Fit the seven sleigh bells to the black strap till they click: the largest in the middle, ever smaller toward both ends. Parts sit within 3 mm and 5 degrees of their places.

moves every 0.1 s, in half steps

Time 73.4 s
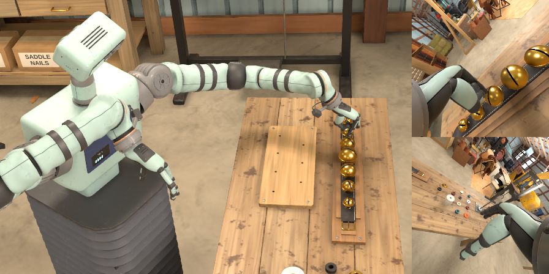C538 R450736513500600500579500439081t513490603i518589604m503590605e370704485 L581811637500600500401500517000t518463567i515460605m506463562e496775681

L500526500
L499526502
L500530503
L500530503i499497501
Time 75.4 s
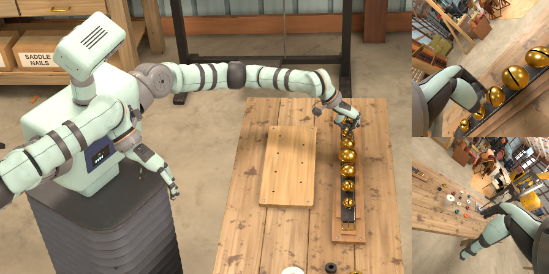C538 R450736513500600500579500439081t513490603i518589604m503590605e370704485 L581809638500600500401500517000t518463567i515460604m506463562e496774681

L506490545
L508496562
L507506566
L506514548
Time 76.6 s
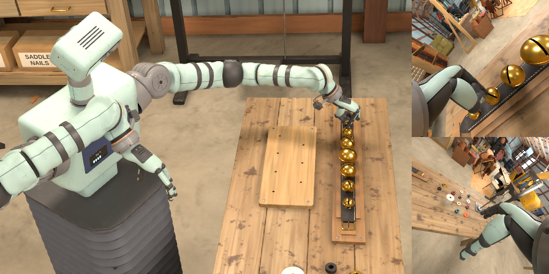C538 R449736513500600500579500439081t513490603i518589604m503590605e370704485 L584814653501600499401501516000t517464568i515463603m506463562e494775685

L494476505i499497501
L499468524i499497501
L501474544i500499501
L502490560
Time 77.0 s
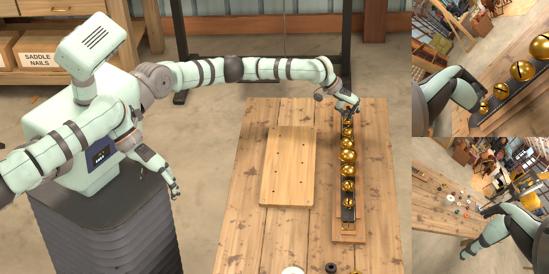C538 R450736513500600500579500439081t513490603i518589604m503590605e370704485 L585810660500600500401500517000t518463567i515461604m506463562e493772688

L505504565i500499501
L506514548
L504518524
L503524510
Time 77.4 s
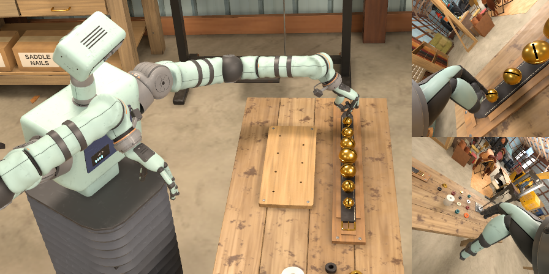C538 R450736513500600500579500439081t513490603i518589604m503590605e370704485 L587814669500600499401500517000t518463567i515461604m506463562e492772689

L500526503
L500524500
L499530502i500498501
L499530502i499498501
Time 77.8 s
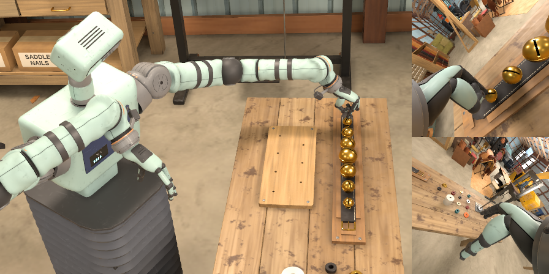C538 R449736513500600500579500439081t513490603i518589604m503590605e370704485 L587816668501600499401501517000t517463568i515463603m506463562e493774687

L499526502
L496502502i499497501
L492474501i499496501
L493454502i499495501
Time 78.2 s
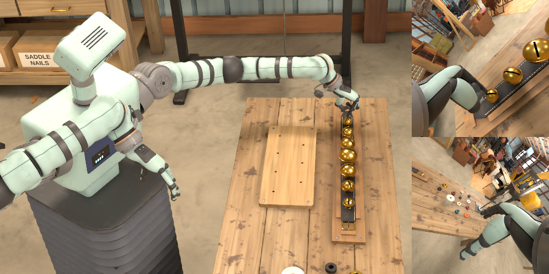C538 R451736513499600500579500439081t513490603i518589604m503590605e370704485 L587813669500600500401500516000t518463567i515460604m506463562e492773688

L490440503i500498501
L479428501i500501500
L465420503i501503499
L445430508i500502500
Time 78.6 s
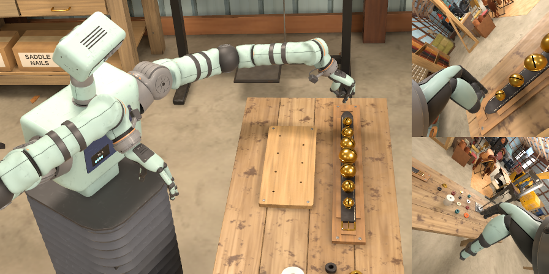C538 R449736513500600500579500439081t513490603i518589604m503590605e370704485 L582799669501600500401501516000t518463567i515461604m506463562e490766694

L429446513
L419458513
L417466512
L427474512
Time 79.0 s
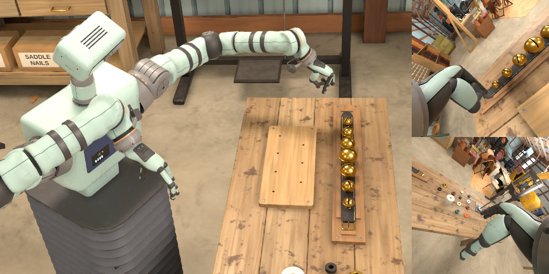C538 R450736513500600500579500439081t513490603i518589604m503590605e370704485 L565790672501600500401501517000t518463567i515461604m506463562e478759707

L441480510
L457484507
L471488505
L485492503
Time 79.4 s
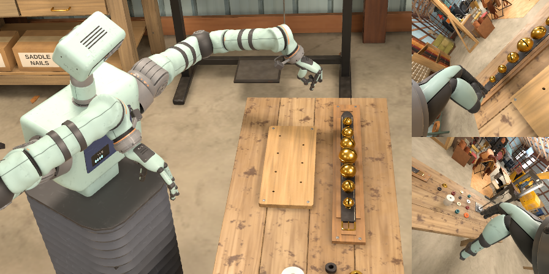C538 R450736513500600500579500439081t513490603i518589604m503590605e370704485 L557788673501600500401501517000t518463567i515461604m506463562e470760712

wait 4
L496496499
hold
L496496499
hold
hold
hold
Lt500499507i499491503m499500504
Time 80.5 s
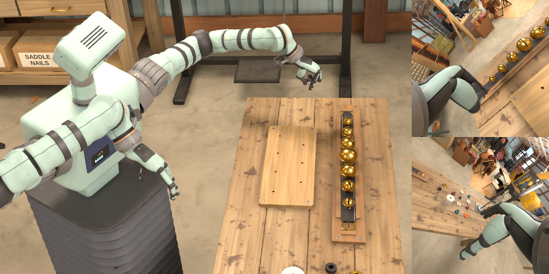C538 R450736513500600500579500439081t513490603i518589604m503590605e370704485 L557788673500600500401500517000t518463568i515461604m506463562e470760712

Lt499506523i498475504m499496519
Lt497526536i500465503m498476537
Lt496545529i503462500m498456538
Lt497539516i504467496m497455524
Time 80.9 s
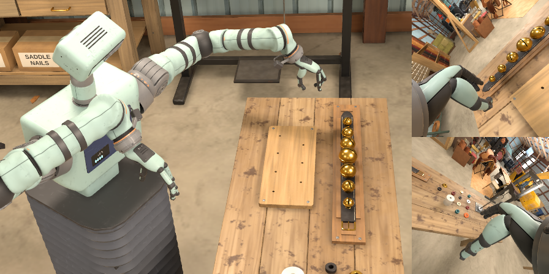C538 R450736513500600500579500439081t513490603i518589604m503590605e370704485 L557788673500600500401500517048t514492605i515427608m503435603e470760712

Lt498526502m501467508
Lt499512498i502489497m501483500
hold
hold
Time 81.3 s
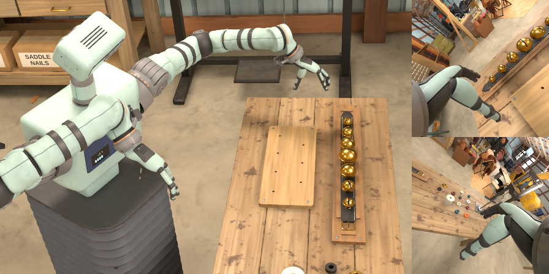C538 R450736513500600500579500439081t513490603i518589604m503590605e370704485 L557788673500600500401500517081t513510604i518411604m503411605e470760712

hold
hold
hold
hold
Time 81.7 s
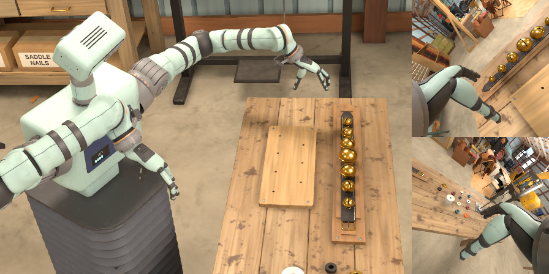C538 R450736513500600500579500439081t513490603i518589604m503590605e370704485 L557788673500600500401500517081t513511603i518411604m503411605e470760712

hold
hold
hold
hold
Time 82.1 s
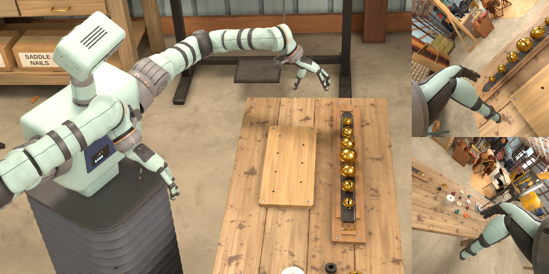C538 R450736513500600500579500439081t513490603i518589604m503590605e370704485 L557788673500600500401500517081t513511603i518411604m503411605e470760712

done
